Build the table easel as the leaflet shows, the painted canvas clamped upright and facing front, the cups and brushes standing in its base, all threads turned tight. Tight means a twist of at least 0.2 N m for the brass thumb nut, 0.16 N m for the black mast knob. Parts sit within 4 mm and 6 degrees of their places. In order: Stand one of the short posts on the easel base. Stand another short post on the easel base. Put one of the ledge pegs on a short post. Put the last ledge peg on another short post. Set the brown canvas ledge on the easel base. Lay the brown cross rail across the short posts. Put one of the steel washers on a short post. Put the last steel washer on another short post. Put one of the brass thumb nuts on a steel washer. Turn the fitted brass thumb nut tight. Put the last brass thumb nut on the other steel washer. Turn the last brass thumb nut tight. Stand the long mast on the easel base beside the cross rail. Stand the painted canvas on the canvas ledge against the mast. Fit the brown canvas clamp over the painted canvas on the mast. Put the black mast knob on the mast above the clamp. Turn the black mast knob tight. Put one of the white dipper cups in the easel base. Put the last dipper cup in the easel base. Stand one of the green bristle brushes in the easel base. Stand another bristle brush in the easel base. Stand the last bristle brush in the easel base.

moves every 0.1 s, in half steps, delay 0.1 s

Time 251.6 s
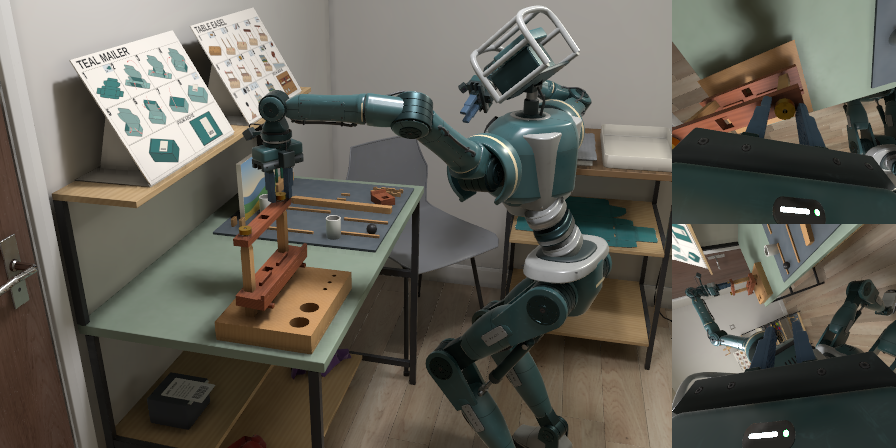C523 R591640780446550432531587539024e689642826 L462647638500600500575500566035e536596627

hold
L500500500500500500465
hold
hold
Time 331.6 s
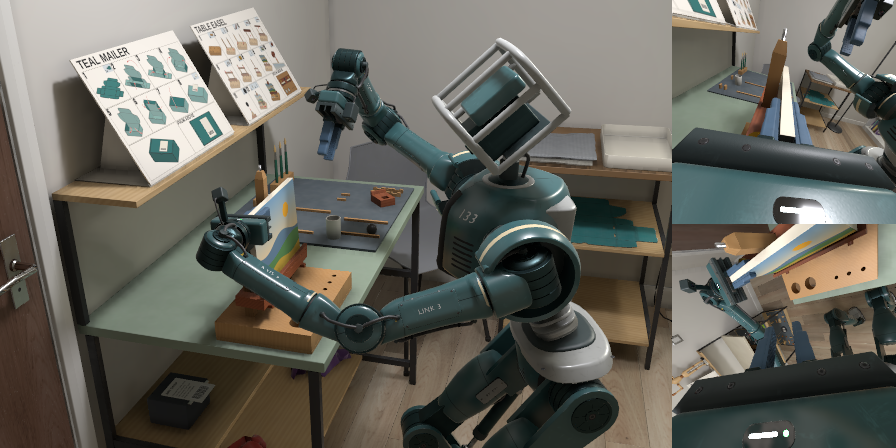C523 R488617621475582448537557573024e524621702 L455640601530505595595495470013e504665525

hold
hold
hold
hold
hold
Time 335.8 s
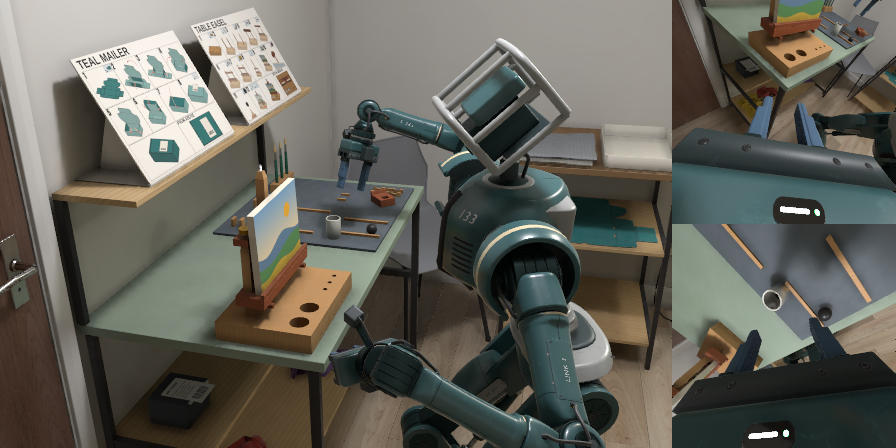C523 R504673720477595477573532560068e587644720 L499674513465543583591496541032e584687466

R537538600511514489500 L557564440492484499500
R539536600511514489500 L550556447492486499500
R541534599513512488500e500496500 L537542461494490499500
R545532599512512486500e490500503 L525528475498492498500
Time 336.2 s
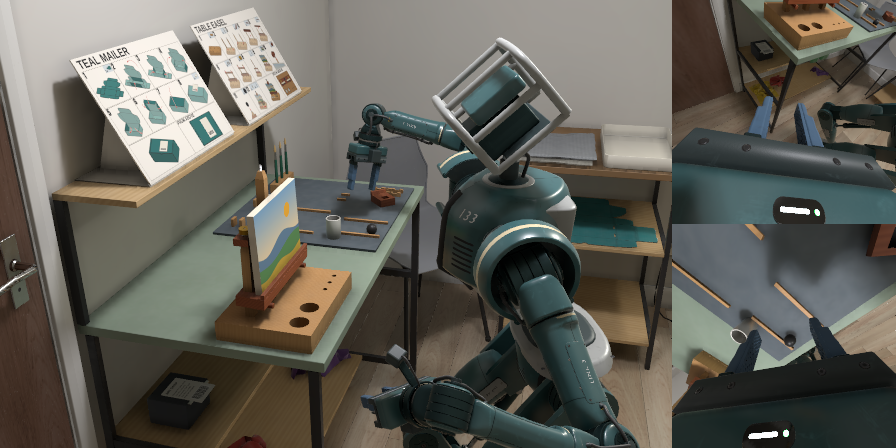C523 R512681741483597485581522555068e589642720 L511687500455548575586500552032e600695475

R547530599512514484500e488500502 L512516486
R547526597512514486500 L505508493500498500500
R544524589510512487500 L501504496
R540522575508510487500 L502502498
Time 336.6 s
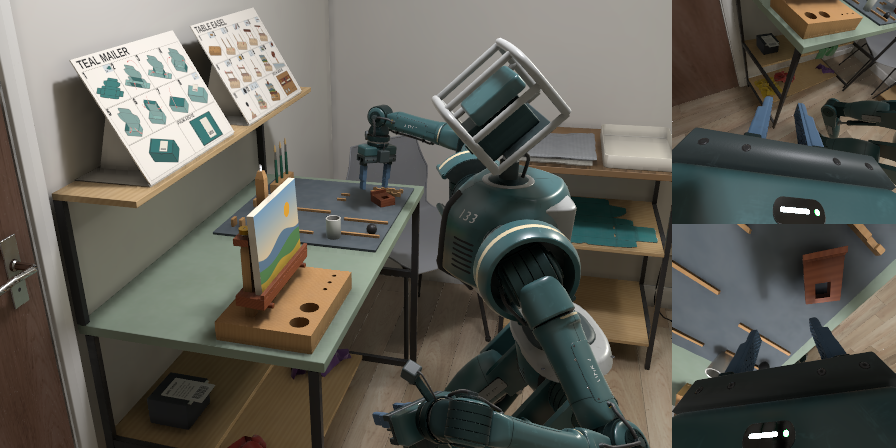C523 R522687762492600494587510548068e587642720 L514690497452549573584500555032e604696479

R529518555507508491500
R519512536505504493500
R509508521503502496500
R503504510
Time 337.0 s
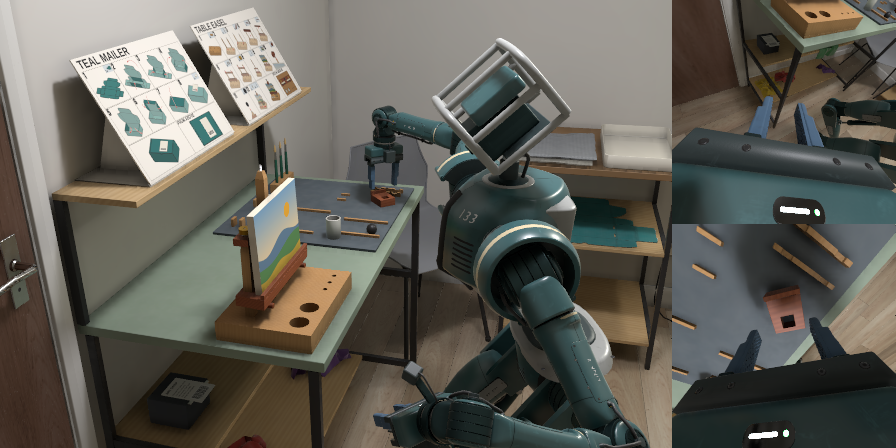C523 R530691774499600499590501544068e583641721 L514691496452549573584500555032e604696479

R503502504
hold
hold
hold
hold
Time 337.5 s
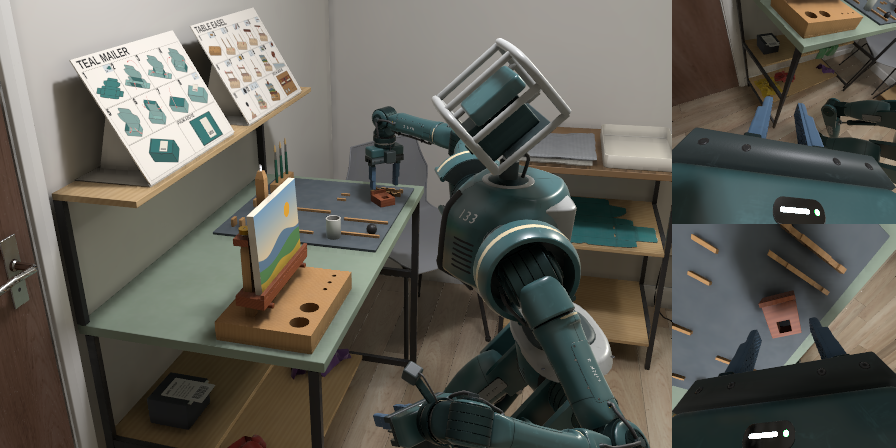C523 R530692775500600500590500543068e582641721 L514691497452549573584500555032e604696479

R496516503502500500500
R495534505504500499500
R495540505
R497534504
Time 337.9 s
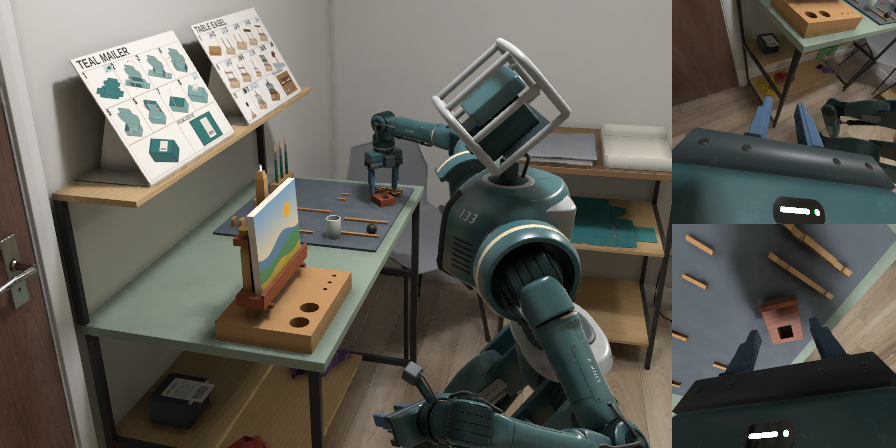C523 R529696776501600501590499543068e582641721 L514691497452549573584500555032e604696479

R498528502
R500526500
R500524500
R500522500
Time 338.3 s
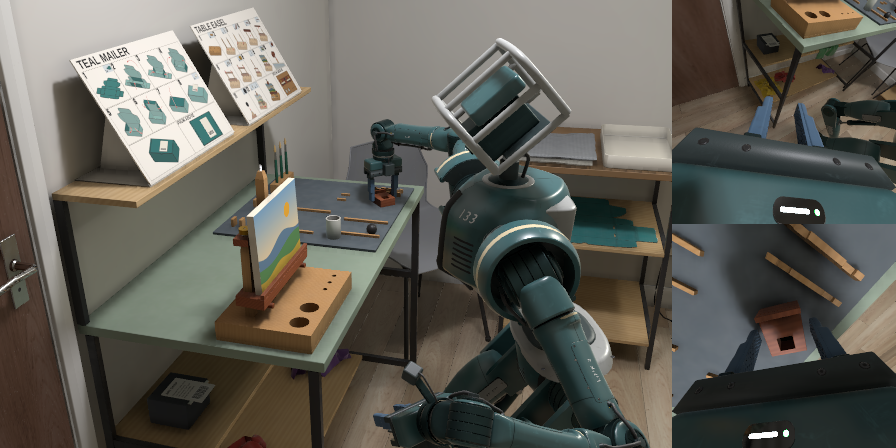C523 R529702776501600501590499543068e581642721 L514691497452549573584500555032e604696479

R498514500
hold
R500500500
hold
R502500500500500500460
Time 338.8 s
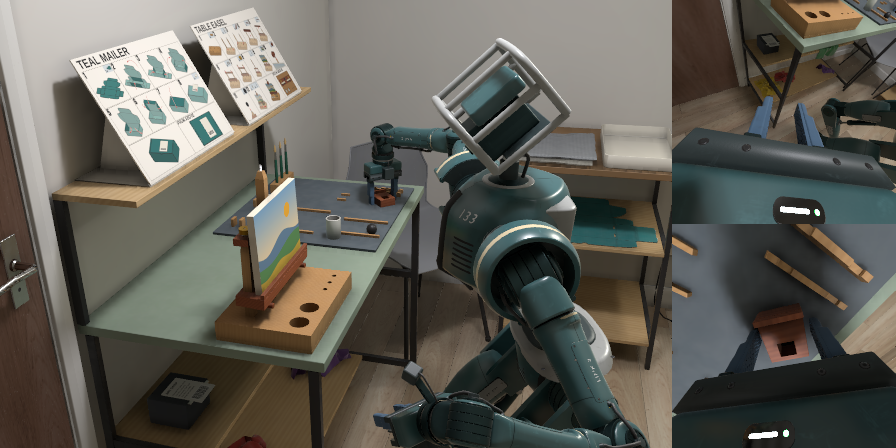C523 R529705776500600501590499543068e581642721 L514691497452549573584500555032e604696479

R500500500500500500460
R500500500500500500460
R500500500500500500460
R500500500500500500490
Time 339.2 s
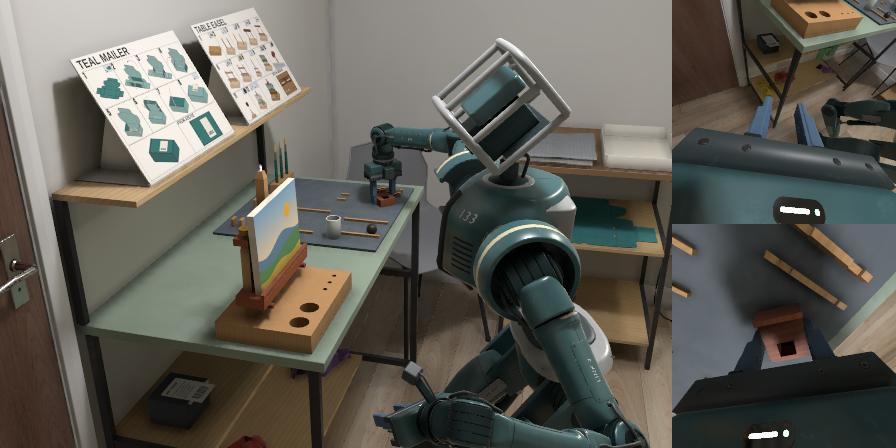C523 R529705776500600501590499543051e581642721 L514691497452549573584500555032e604696479

R500500500500500500490
R500500500500500500490
R500494500500498500500
R502486500
R502480500
R502478500e506506499
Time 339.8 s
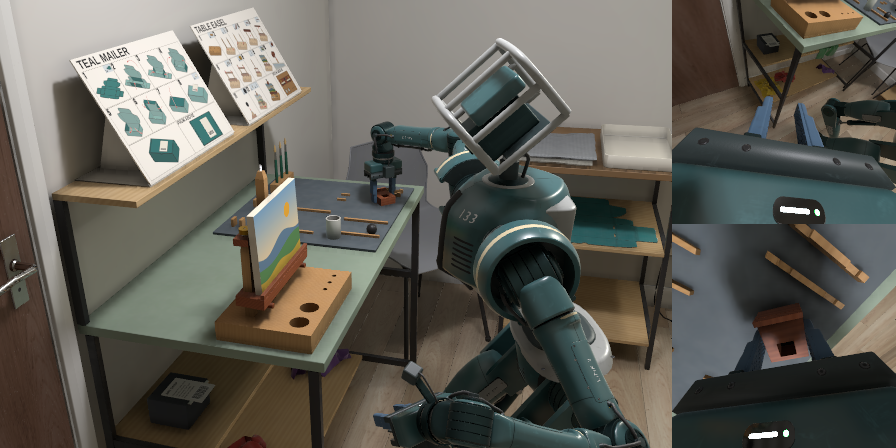C523 R529703776500600501590499544051e581642721 L514691497452549573584500555032e604696479

R500476500
R500476500
R500482500
hold
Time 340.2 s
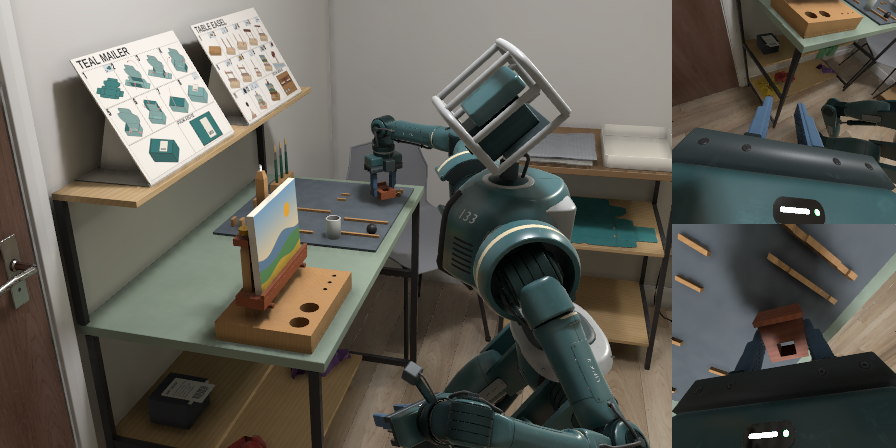C523 R529698776500600501590499544051e582642721 L514691497452549573584500555032e604696479

R500498500
hold
hold
R499496496500516500500
R499494494500532500500
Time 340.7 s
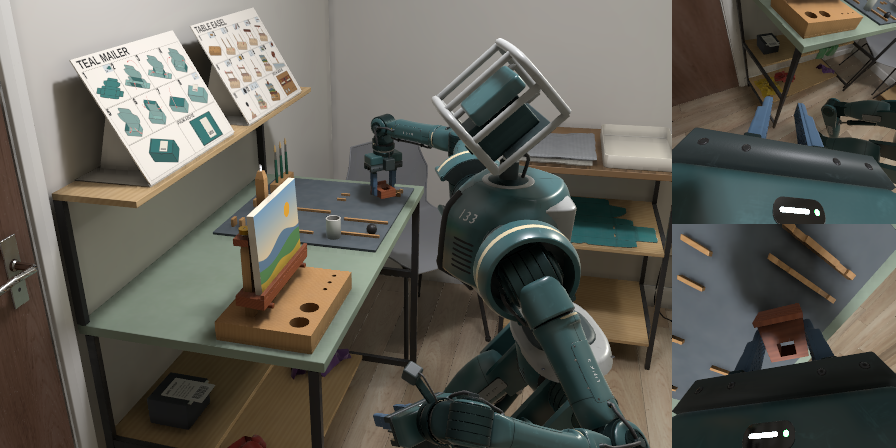C523 R529697776500600501590499543051e582642721 L514691497452549573584500555032e604696479

R499494492500538500500
R499496492498540500500
R499498492498540500500
R501498492500540500500
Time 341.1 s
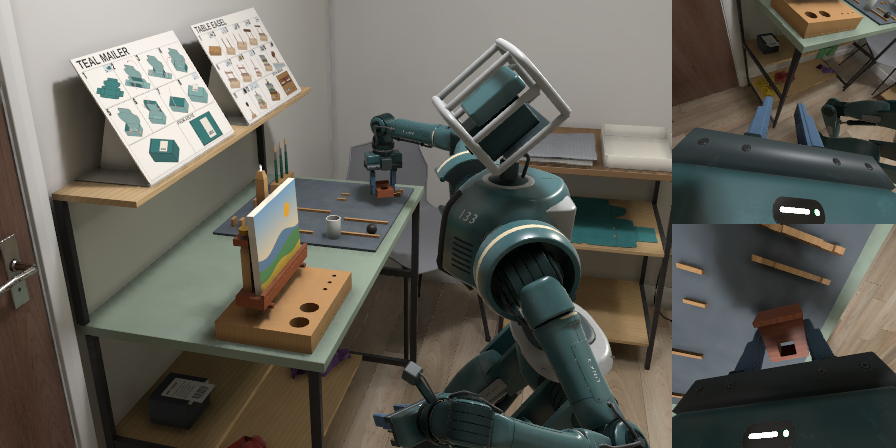C523 R529696775501600501599499516051e582642721 L514691497452549573584500555032e604696479

R499498492500538500500
R499498494498538500500
R497500494498540500500e502506500
R499500492500540500500
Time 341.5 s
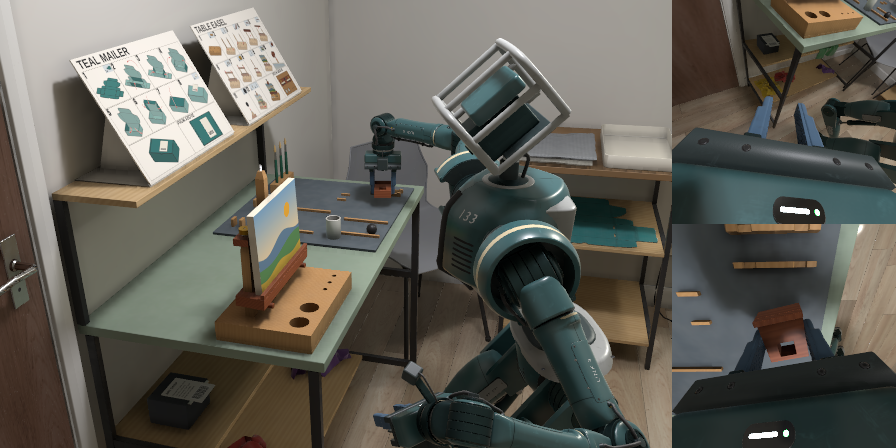C523 R529696773501600501599499487051e583641721 L514691497452549573584500555032e604696479

R499500492500538500500
R499500494500538500500
R497500494500540500500
R497500492500540500500
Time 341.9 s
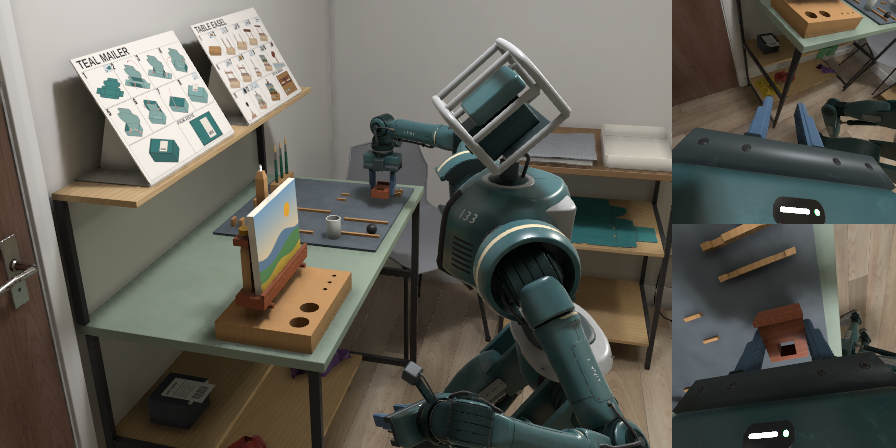C523 R529696772501600501591500459051e584642721 L514691497452549573584500555032e604696479

R497500492498540500500
R499500492498540502500
R499500494500538500500
R499498494500538500500e506508499
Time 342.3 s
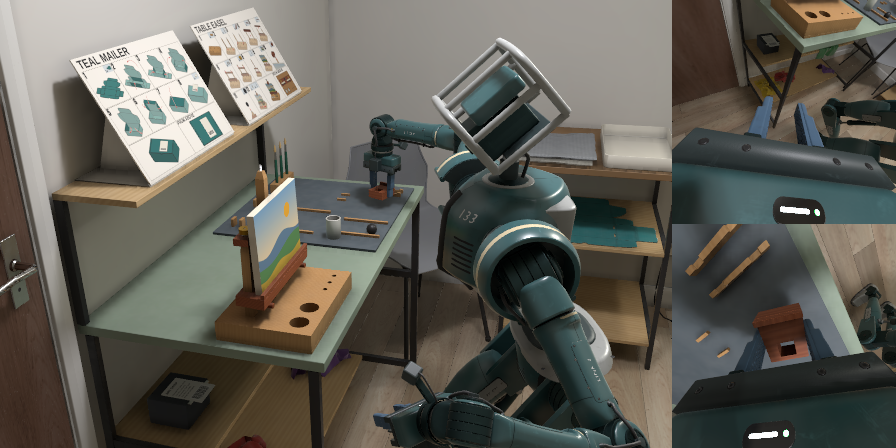C523 R528696770500600500575500434051e585641721 L514691497452549573584500555032e604696479

R495498493500538500500
R497500492500540500500
R497502494500540500500
R497502494498540500500
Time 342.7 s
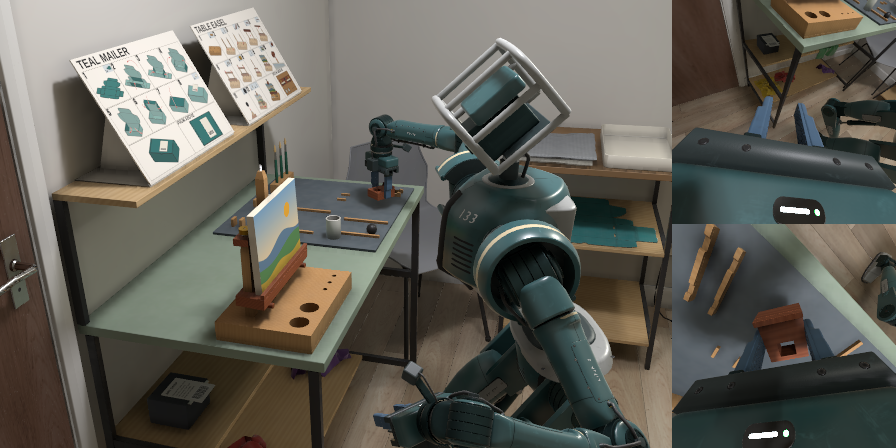C523 R528696769500600501553501415051e586642721 L514691497452549573584500555032e604696479

R497504492498538500500
R497508492500538500500
R499524494500530500500
R500536498500518500500
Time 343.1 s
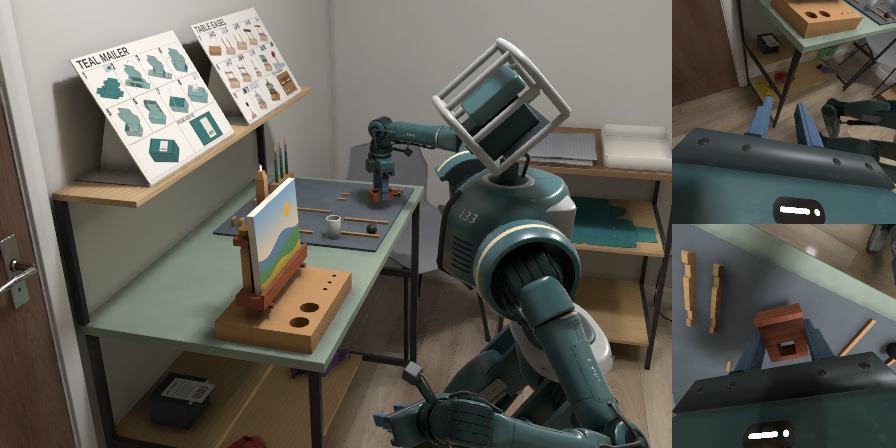C523 R527698767500600501528501404051e586641721 L514691496452549573584500555032e604696479

R500528500500508500500
hold
hold
hold
R500502500
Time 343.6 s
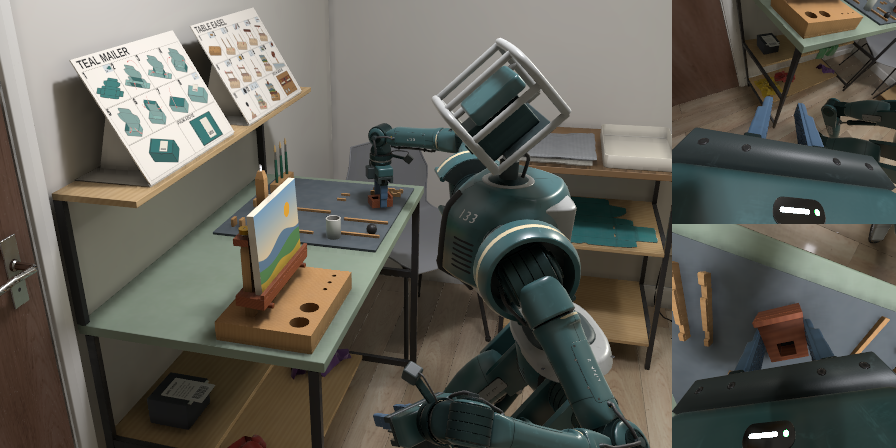C523 R527703767500600501522500402051e586641721 L514691497452549573584500555032e604696479

R500506500
R500510500
R500512500
R500512500
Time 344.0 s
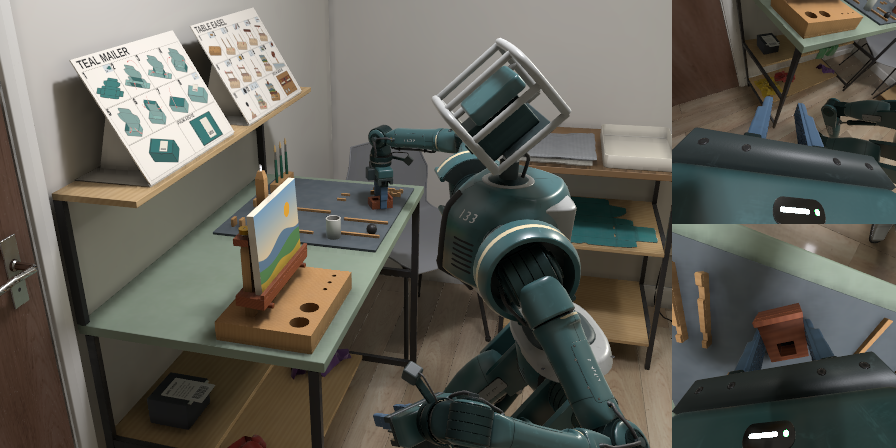C523 R527704767500600501522500403051e586641721 L514691497452549573584500555032e604696479

R500512500
R500500500
hold
hold
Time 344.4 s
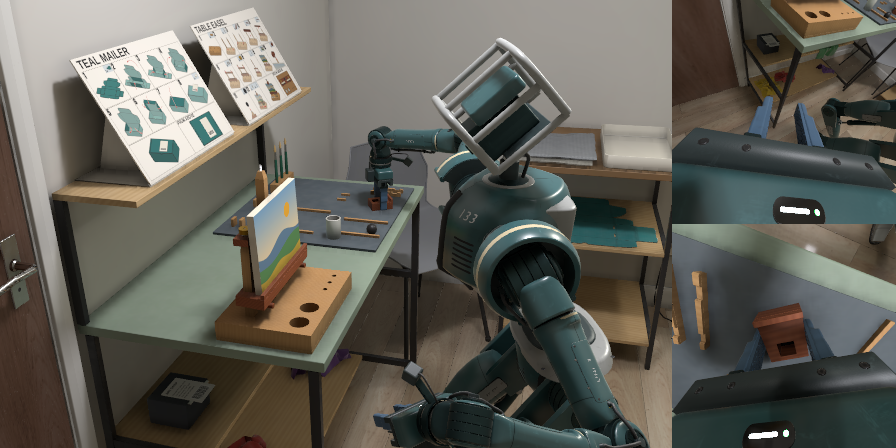C523 R527705767501600501522500403051e586641721 L514691497452549573584500555032e604696479

hold
hold
hold
R500500500500500500517
hold
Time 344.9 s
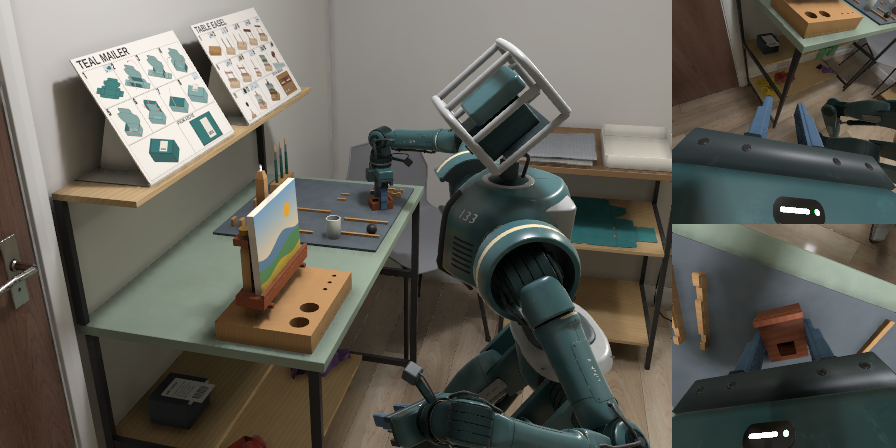C523 R527705767500600501522500403051e586641721 L514691497452549573584500555032e604696479

hold
hold
R498496500
R500484500
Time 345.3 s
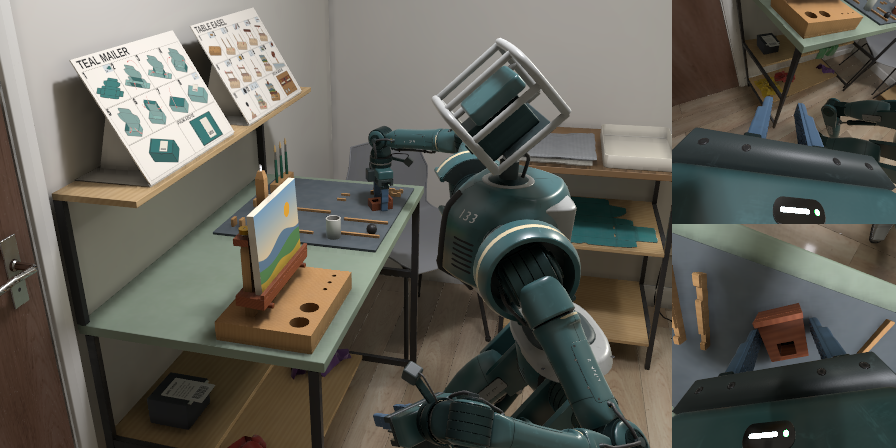C523 R527705767500600500522500403068e586641721 L514691497452549573584500555032e604696479

R500470500
R502462500
R500462498
R500464498
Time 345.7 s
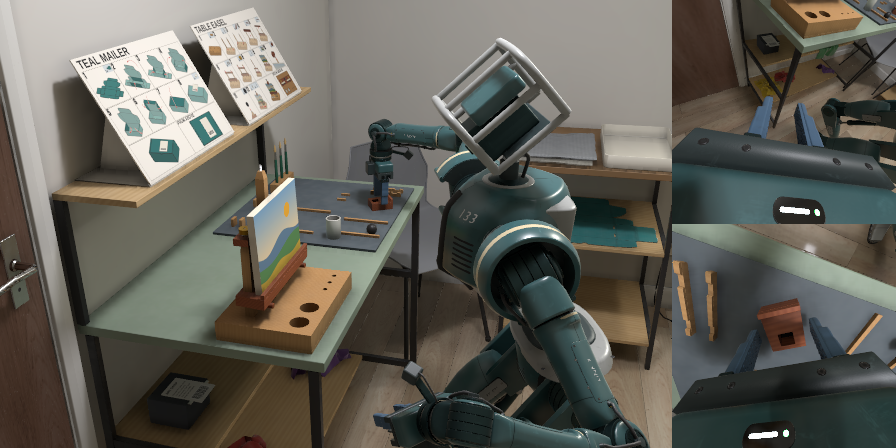C523 R527698767500600501522501403068e586641721 L514691497452549573584500555032e604696479

R500468500
R502480500
R500494500
hold
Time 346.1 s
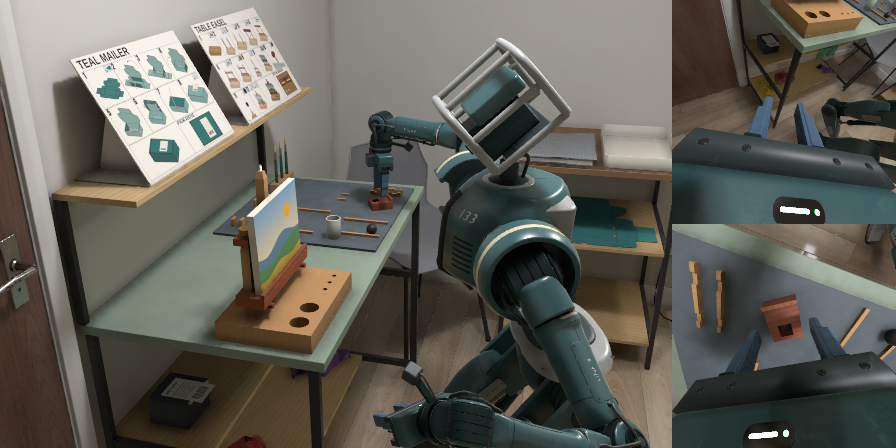C523 R527693767500600501522501403068e587640721 L514691496452549573584500555032e604696479

hold
R500498500 L500498500
R500490500e500494500 L500490500e500490500
R500476500e500480500 L500476500e500474500
R500460500e500464500 L500460500e500460500
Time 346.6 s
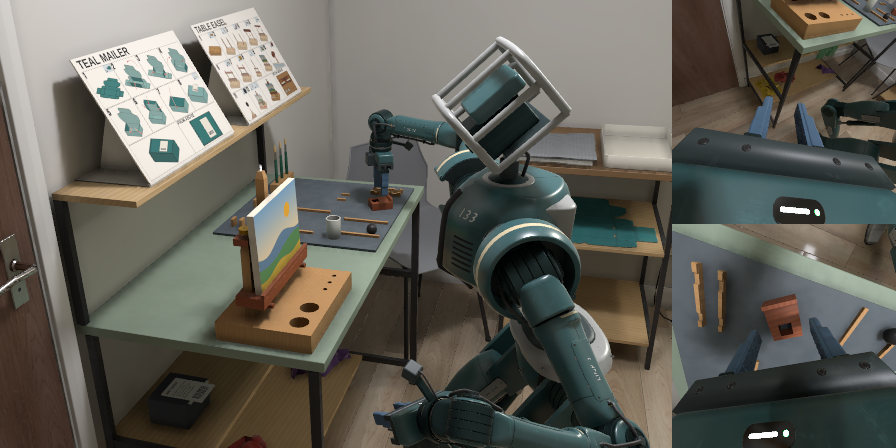C523 R527691767500600501522500402068e586640721 L514689497452549573584500555032e604696479

R500450500e498454500 L500450500e498454498
R500446500e498454500 L500444500e497452496
R500450500e498454500 L500450500e499454496
R500458500e500458500 L500458500e500458500
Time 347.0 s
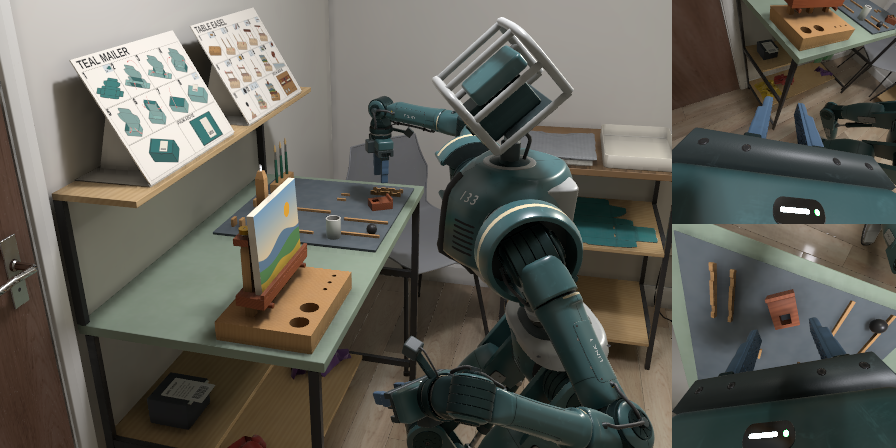C523 R527681767500600501522500403068e586631721 L514678497452549573584500555032e604686478

R500460500e500458500 L500460500e500458500
R500458500e500458500 L500458500e500458500
R500462500e500458500 L500462500e500460502
R500474500e500462500 L500474500e503464506
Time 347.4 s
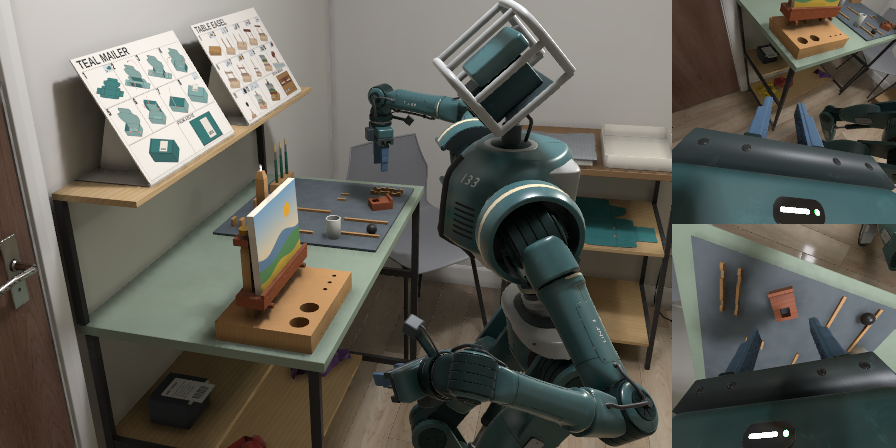C523 R527672767500600501522501403068e586622721 L514669497452549573584500555032e604677478

Re500476500
R500498500
L500500500
hold
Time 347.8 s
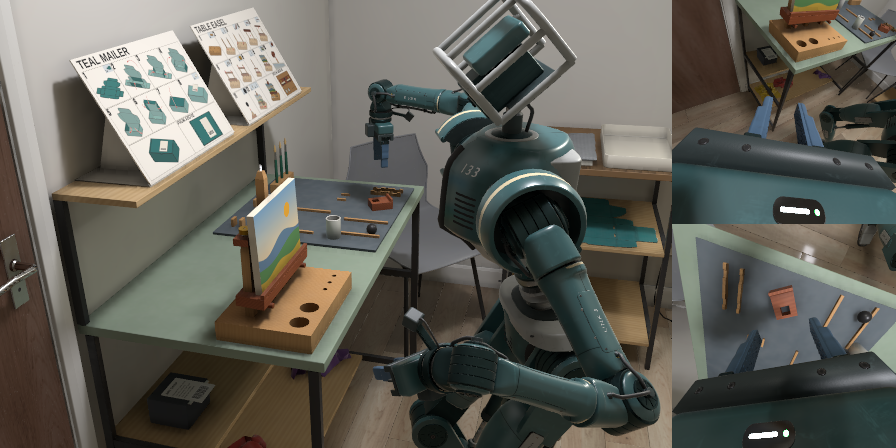C523 R527670767500600501522500402068e586617721 L514667497452549573584500555032e604673479

hold
R500508514503486506500
R501518526508472511500
R502524532508464515500
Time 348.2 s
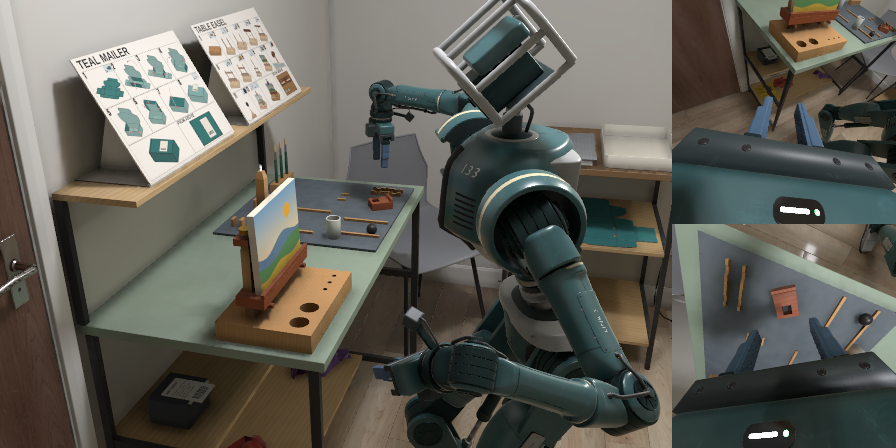C523 R527671769498600502529502404068e587617721 L514667496452549573584500555032e604673479

R500524532508464515500
R500522532510464515500
R502522530512464515500
R502520528512464515500
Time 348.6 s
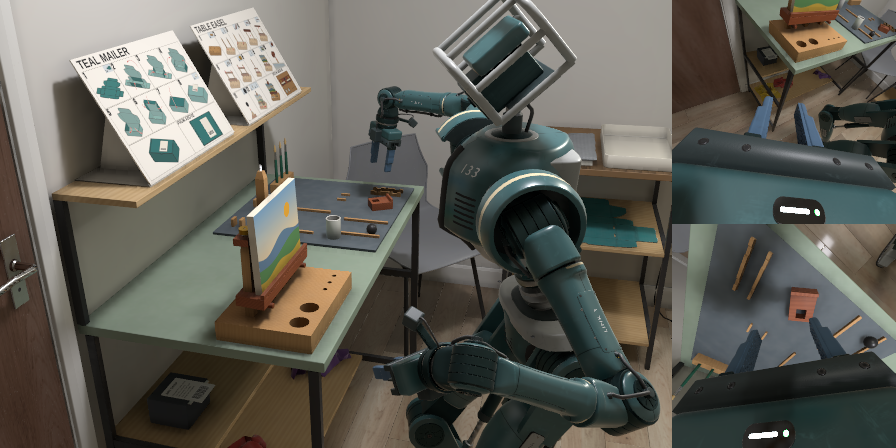C523 R527676776486599506552512416068e589618720 L514667497452549573584500555032e604673479

R501518526510466515500e510516499
R501518524512466513500e510518499
R501518524512466513500
R503516522514466514500
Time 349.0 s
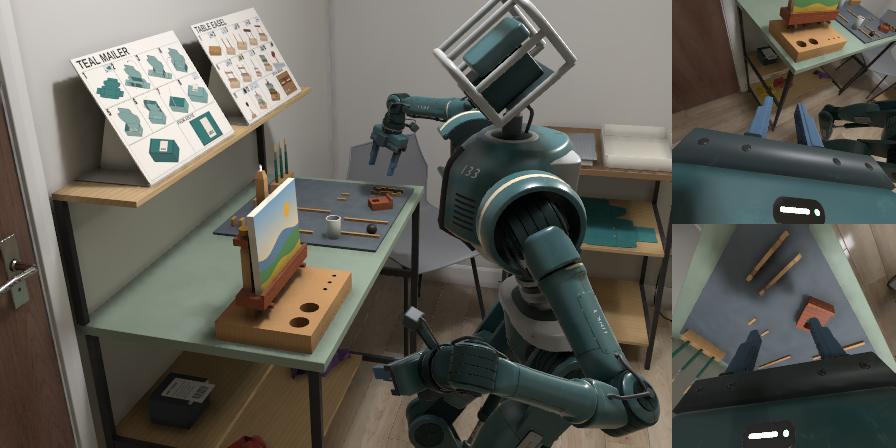C523 R528680781474596509570525433068e591621720 L514667497452549573584500555032e604673479

R503516520514466514500
R502516518516466512500
R502514516516466512500
R504512514516466512500
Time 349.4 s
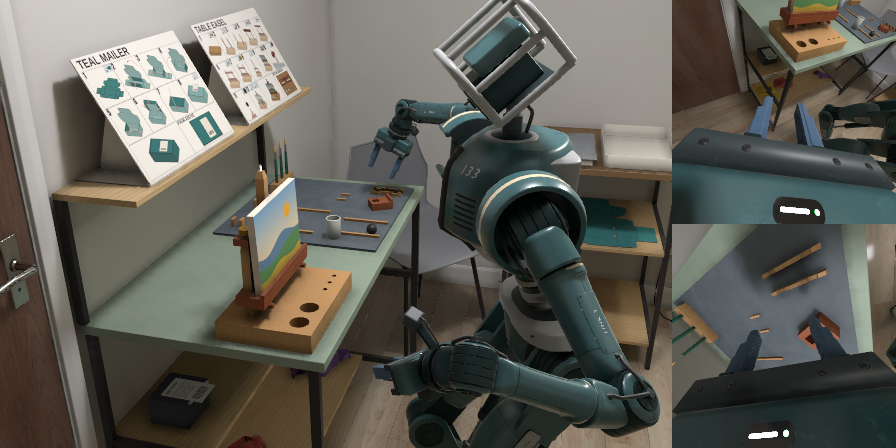C523 R528683785463592510581537456068e593623719 L514667497452549573584500555032e604673479

R504512512516466512500
R503510510518466514500
R503510508518466514500e511528492
R505508507520468512500e509530493
